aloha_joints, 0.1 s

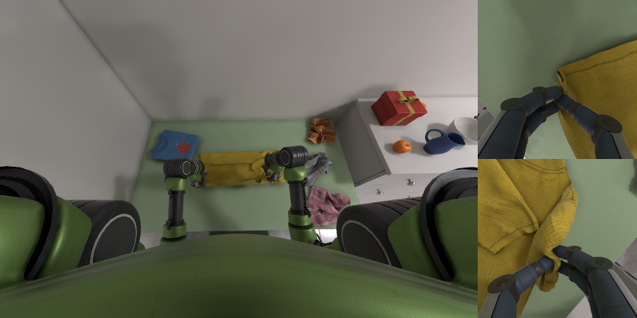R joints -7 -15 132 19 -93 159, 346 -147 881, -22 -1 -98, -78 -59 18, 0, tips 0 -12 144, 12 3 146, -12 3 146. L joints 0 -22 130 17 -84 157, 327 188 837, -22 0 -98, 87 -46 -19, 0, tips 0 9 145, 12 -4 146, -12 -3 147. Torso joints 619. Base. Head 0 64. Camera 93 0 1603, 43 0 -90, 0 -100 0
[0.002, -0.382, 2.268, 0.303, -1.467, 2.734, 0.00, 0.000, 0.009, 0.145, 0.012, -0.004, 0.146, -0.012, -0.003, 0.147, -0.127, -0.261, 2.306, 0.339, -1.628, 2.768, 0.00, 0.000, -0.012, 0.144, 0.012, 0.003, 0.146, -0.012, 0.003, 0.146, 0.619, 0.000, 0.000, 0.000, 0.002, 1.121]

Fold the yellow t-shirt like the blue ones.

[0.002, -0.336, 2.238, 0.302, -1.516, 2.749, 0.00, 0.000, -0.011, 0.135, 0.012, 0.011, 0.139, -0.012, 0.014, 0.139, -0.115, -0.183, 2.236, 0.345, -1.668, 2.782, 0.00, 0.000, 0.006, 0.136, 0.012, -0.011, 0.139, -0.012, -0.011, 0.139, 0.619, 0.000, 0.000, 0.000, 0.003, 1.120]
